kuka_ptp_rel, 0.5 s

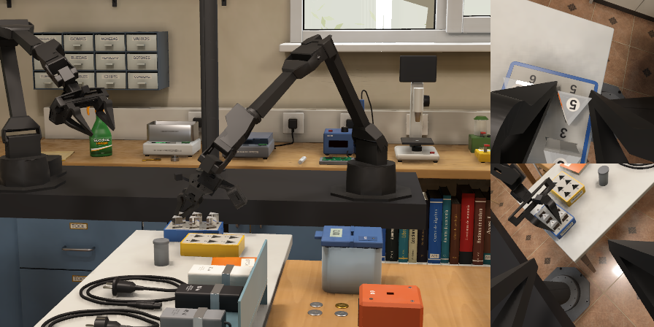R joints 44 -18 125 25 34 152, 301 -170 245, 30 61 -73, 85 -52 -9, 66. L joints 52 30 102 43 26 109, 327 22 42, 4 -55 -84, -100 -4 -2, 30. Camera 2155 444 506, -97 -14 -18, -14 99 -1

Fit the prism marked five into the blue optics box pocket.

L: PTP_REL {A1 -0.24, A2 -5.15, A3 -0.55, A4 -6.25, A5 4.38, A6 7.45}
L: GRIP(65.6)
